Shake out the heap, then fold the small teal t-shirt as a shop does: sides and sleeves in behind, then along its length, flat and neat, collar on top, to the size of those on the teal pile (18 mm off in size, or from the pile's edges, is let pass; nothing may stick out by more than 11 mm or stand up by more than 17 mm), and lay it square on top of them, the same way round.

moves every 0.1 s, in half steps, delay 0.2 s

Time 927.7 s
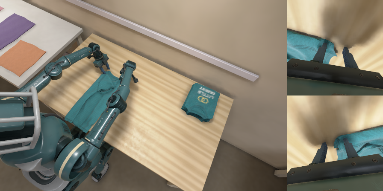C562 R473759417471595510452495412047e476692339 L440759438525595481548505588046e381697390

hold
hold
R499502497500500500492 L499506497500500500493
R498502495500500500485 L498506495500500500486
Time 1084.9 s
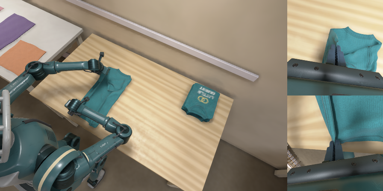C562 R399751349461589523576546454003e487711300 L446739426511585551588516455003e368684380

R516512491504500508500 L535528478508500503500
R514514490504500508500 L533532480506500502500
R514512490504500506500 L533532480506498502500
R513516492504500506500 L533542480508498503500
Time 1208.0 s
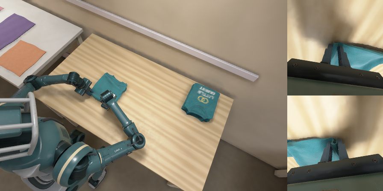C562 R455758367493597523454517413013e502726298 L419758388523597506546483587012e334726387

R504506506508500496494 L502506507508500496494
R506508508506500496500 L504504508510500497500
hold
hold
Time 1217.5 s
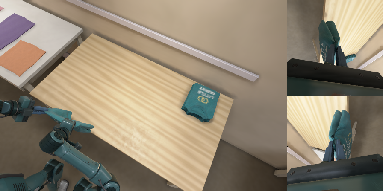C562 R424697310493583555460548422008e475696244 L386698329549583527540452578007e303697334

R487514476e512486483 L489514477495500502500e482486498
R485516469495502502500e510490482 L485516471495500502500e479488499
R487518472495502502500 L486518474495502502500e488502498
R490528480497500503500 L488528481495502502500e488516498
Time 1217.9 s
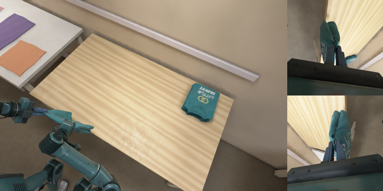C562 R422699307493584553460546421008e477695242 L385699326548584525540454579007e300696334

R494536487499498504500 L492536487496502501500
R495540490499498504500 L493540489496500499500
R495538490 L495538490496500499500
R498524495 L496524494
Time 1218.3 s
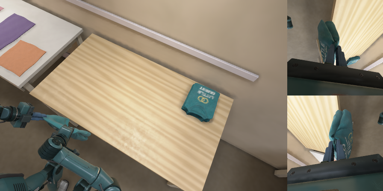C562 R420706303490585551458543420008e478699239 L383706322547585522542457580007e297700333

R499508497 L499508497
hold
hold
hold
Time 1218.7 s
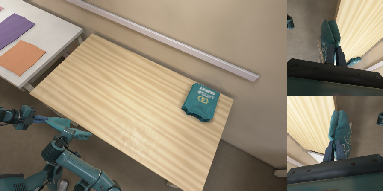C562 R419710302490585551458543420008e478701238 L382710321548586521542458580007e296702332

hold
R502498501
R501498503 L501500503
hold
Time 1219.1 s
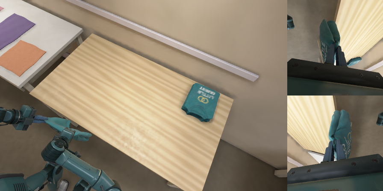C562 R419710302490586551458543420008e478701238 L382710321547586520542458580007e296702332

hold
hold
hold
hold
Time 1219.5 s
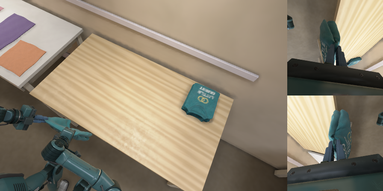C562 R419710302490586551458543420008e478701238 L382710321547586520542458580007e296702332

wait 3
R501520498 L498518499
R501540498 L499538497503500499500
R501548498503500499500 L499548497
R501546498 L498544499503500499500
R501544503505500498500 L499542502505500498500
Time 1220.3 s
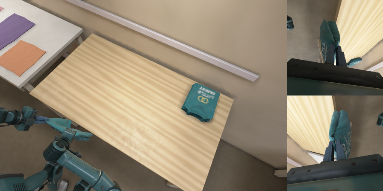C562 R419715302490585551458543420008e479704236 L382715321548585521542457580007e294706331

R504542506508500496500 L502542505506502494500
R506540508510500497500 L504542508506502494500
R505538510510498497500 L505538510506500494500
R514528522508500496500 L511526523508500496500
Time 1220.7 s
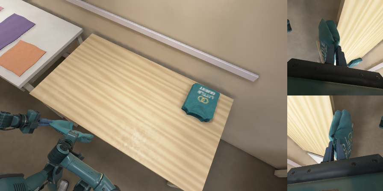C562 R420724302491583555459547422008e479710232 L382725322550583524541453578007e289711329

R521516537 L518514538507500498500
R524508545503502497500 L524508547504498499500
R524506547503500497500 L524508547504498499500
R524504545501500498500 L524504545502498501500
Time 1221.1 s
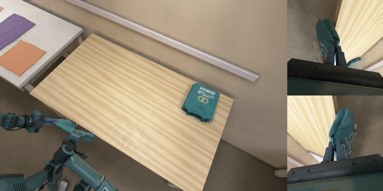C562 R423730308493581558460551424008e479713231 L385730328552581528540448576007e290714329

R524504545498502499500 L524504547499498502500e517492506
R524502545496502499500 L524502547499500504500
R524502547496502501500 L524502547497500503500
R523506544491502501500 L523506544494498506500
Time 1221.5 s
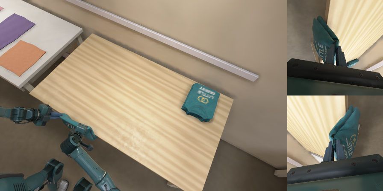C562 R427731317494581558460552424008e478713234 L390731336551581529539449576007e293714329

R521510542489500502500 L523510542491498507500
R522510540488500504500 L521510542491498507500
R522510540488502504500 L521510542490498509500
R520512539486502504500 L521510542490498509500
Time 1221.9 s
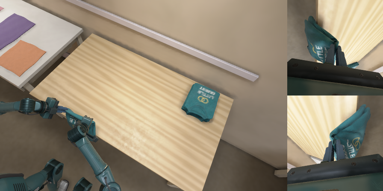C562 R433732328494585552459545421008e474711242 L396733347546585524541455579007e301712331

R519510536488502504500 L519512536489498507500
R513506524 L511506523494500504500
R504502508497500501500 L506500508
hold
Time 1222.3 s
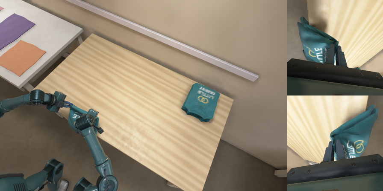C562 R437735336492590544457536417008e470710248 L400735355541590518543464583007e308710332

hold
hold
hold
hold
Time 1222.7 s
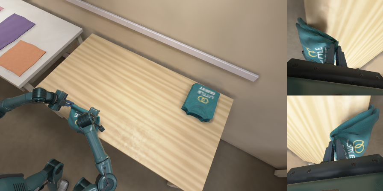C562 R437735336491590543457536417008e470710248 L400735356540590518544464583007e308710332

hold
hold
hold
hold
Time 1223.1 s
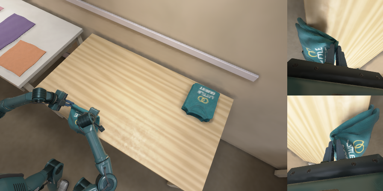C562 R437735336491590543457536417008e470710248 L400735356540590518543464583007e308710332

R510512519493500502500 L510514520494498506500
R521526537484502503500 L520528539488498511500
R526534547481502506500 L526534547485498512500
R523534544481500506500 L524532545485498512500
R518532538483500505500 L522532540487500512500
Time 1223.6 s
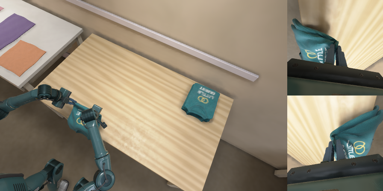C562 R441739343489593535455527415008e466708254 L403740362535593511544473585007e316709332

R516534533484502503500 L518534534487500512500
R515534531484502503500 L517534531490498511500
R513534528484500503500 L515536529490498511500
R511538523486500504500 L515538524490500509500
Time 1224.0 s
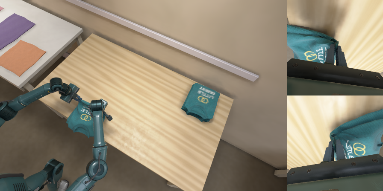C562 R445747351487596523454514412008e455705264 L407747370526597502546486588006e330706329

R508540520489500502500 L512540521492500510500
R507530511491500501500 L505530515495498507500
R503514503 L501514504
hold
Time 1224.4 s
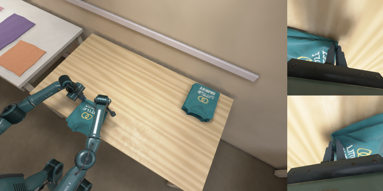C562 R447754355485598514454506411008e444702272 L410754374520598496547494588006e343703325

R502500501501502498500
R502500501
hold
hold
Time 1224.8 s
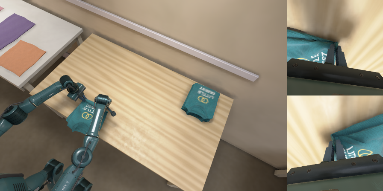C562 R447755355486598514454506412008e441700274 L410755374520598496546494589006e345702324

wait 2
R501502503500500500506 L501502503500500500508
R502500505500500500518 L502500505500500500520
R502498507 L504498506
R501496504 L504496506
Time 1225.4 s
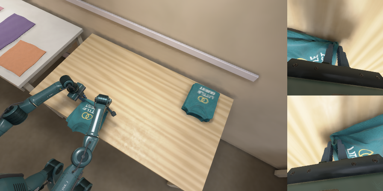C562 R447755355486598514454506412023e439699275 L410755375520598496546494589023e346701323

R502496505503500499500 L502496505503500499500
R504494506503500499506 L502494505503500499506
R502492505503500499500 L500492506503500499500
R501488504503500497500 L505488504503502499500
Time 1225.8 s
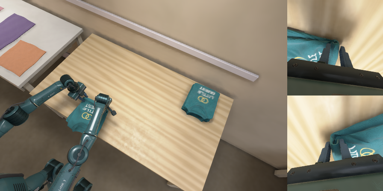C562 R448754357486598515453507412032e436697276 L410754376520598497546493589032e348700322

R505490504503500497500 L502488505505500498500
R503488503505500498500 L503486503505500498500
R501474504507500498500 L499478504506500496500
R503466499509500499503 L501464498506500494500
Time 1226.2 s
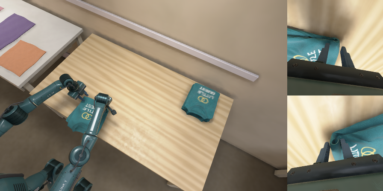C562 R448751358488598518454510412032e440698274 L411752377521598500546490588032e346700324

R499458497510500497500 L499458496506500494500
R498458495510498497505 L498458495506500494508
R493452489508498501500 L496452486505500493500
R490446481506500502500 L493446476502502494500
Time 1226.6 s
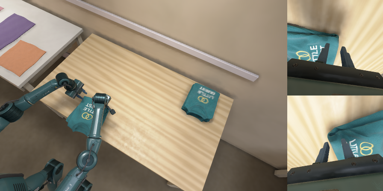C562 R448743357490596524455517413040e449699270 L411743376526597505545483588037e338700327

R486442478506500502500 L495440473502502494500
R486442474506500502510 L492442469502502494510
R477446456 L480448455499500497500
R467450437497498501500 L468452436496500501500
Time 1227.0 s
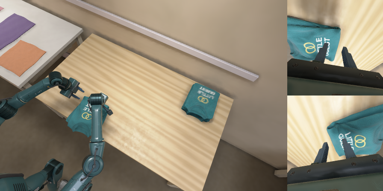C562 R446733353488595528454520413044e455698266 L410733372530595507545480587045e332699330

R463454430495498502500 L462454427495500502500
R466458433495500502500 L465458432495500502500
R479474458 L479474458
R493492485
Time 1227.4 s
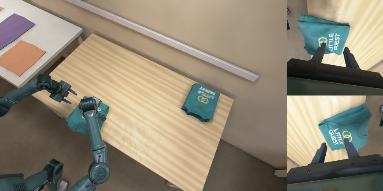C562 R439722340487595527455519413050e463698259 L403722358530595505545481587050e323698332

hold
L500502500
hold
R501502498497500501516 L498502499499500502516
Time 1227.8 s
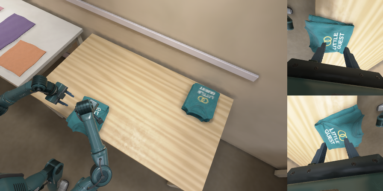C562 R437720336487596526454518413050e466697257 L402720355529596504545482587050e320698333

R508516488494498500500 L488518498496498505500
R519532477489496500500 L478532496495496509500
R523542472487494500500 L472540496492494510500
R525542471487494500500 L470540494492492512500
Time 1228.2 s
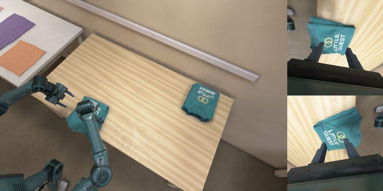C562 R439723334486597522456514411050e466699256 L399724354526597502545486588066e319699333

R523540470485494499500 L470542494492492512500
R523542470485496499500 L470542494493494513500
R523542472486496497500 L470540494492494512500
R523542472488494498500 L472542494492494510500
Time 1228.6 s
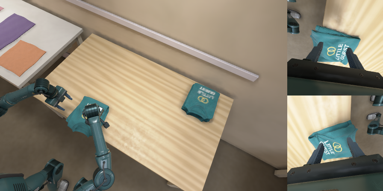C562 R444732328486598512459505409066e469702252 L393732353518598498541495591066e316703333

R520548479491496497500 L479548499497496508500
R514556490495500496500 L489556502500500506500
R508560496498500495500 L492560504501500504500
R508560496499500496500 L492562504501500504500
